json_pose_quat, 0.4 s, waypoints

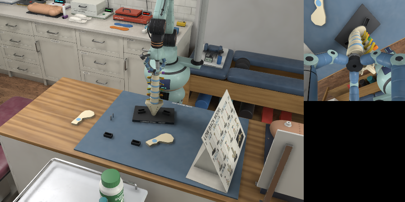R 480 99 311, 1 1 -100, -88 -48 -1, 24, tips 0 -21 132, 17 10 132, -17 9 132. Base. Camera 1744 541 1054, -77 -28 -57, -36 93 3
{"arm": {"position": [0.480, 0.099, 0.311], "rotation": [0.004, -0.860, 0.511, -0.001], "gripper": 0.024, "thumb": [0.000, -0.021, 0.132], "index": [0.017, 0.010, 0.132], "middle": [-0.017, 0.009, 0.132]}, "base": [0.000, 0.000, 0.000]}

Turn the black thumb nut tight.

{"arm": {"position": [0.480, 0.099, 0.312], "gripper": 0.035, "thumb": [0.000, -0.026, 0.132], "index": [0.022, 0.012, 0.132], "middle": [-0.022, 0.012, 0.132]}}
